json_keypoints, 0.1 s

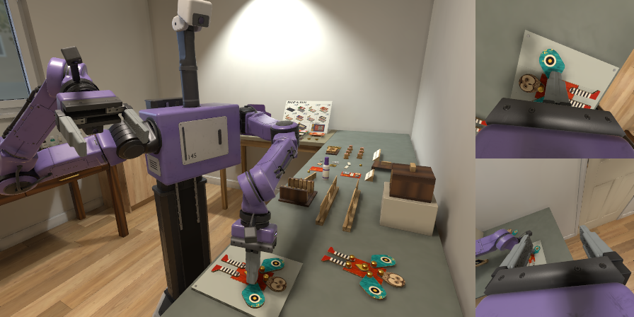R 430 -371 383, 87 11 -48, 13 -99 -1, 94. L 537 -157 42, 11 -18 -98, -86 -50 0, 0. Base. Camera 897 -481 472, -74 60 -29, 64 77 -4
{"right": {"points": [326.2, -384.7, 441.0, 423.2, -314.4, 383.5, 437.6, -427.5, 382.7]}, "left": {"points": [524.3, -135.6, 159.5, 528.4, -162.4, 42.2, 545.6, -152.3, 42.2]}, "base": [0.0, 0.0, 0.000]}

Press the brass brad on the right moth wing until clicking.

{"right": {"points": [326.2, -384.6, 441.1, 423.1, -314.4, 383.5, 437.6, -427.4, 382.7]}, "left": {"points": [524.3, -135.7, 148.6, 528.4, -162.6, 31.3, 545.7, -152.5, 31.3]}, "base": [-0.1, 0.0, 0.000]}
